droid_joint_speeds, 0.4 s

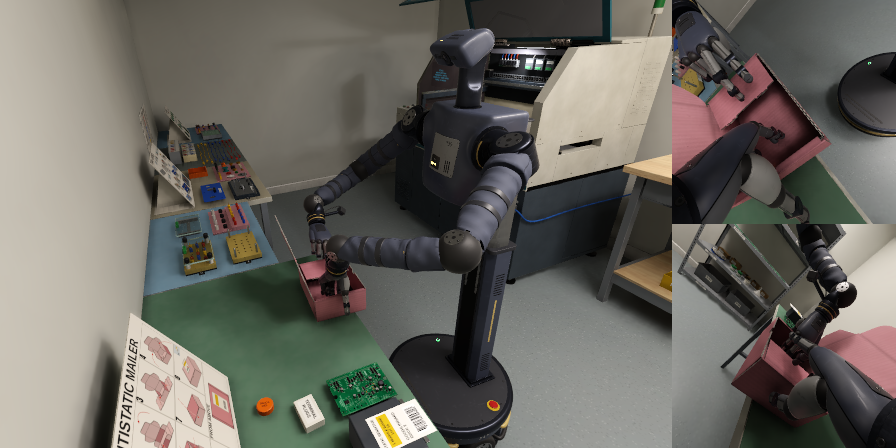R joints 33 41 -51 92 99 -50 -73, 488 -92 919, 15 32 -94, 2 95 32, 79, tips 21 33 125, 42 142 97, 2 113 125, -10 40 67, -21 39 60. L joints 64 32 -86 84 80 -62 -43, 507 108 895, 4 31 -95, 4 95 31, 96, tips 15 12 123, 23 -105 125, 6 -106 125, -10 -40 67, -22 -39 60. Torso joints 814. Base. Camera 791 947 1613, -28 -85 -45, -94 34 -5

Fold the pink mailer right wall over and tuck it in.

[0.14, 0.07, -0.35, 0.40, -1.07, 0.25, 0.75, 0.21, 0.000, 0.000, 0.000, 0.000, 0.000, 0.000, 0.004, -0.012, 0.002, 0.000, 0.000, 0.000, 0.000, 0.000, 0.000, 0.00, 0.00, 0.00, 0.00, 0.00, 0.00, 0.00, 0.01, 0.000, 0.000, 0.000, 0.000, 0.000, 0.000, 0.000, 0.000, 0.000, 0.000, 0.000, 0.000, 0.000, 0.000, 0.000, 0.000, 0.000, 0.000, 0.000]
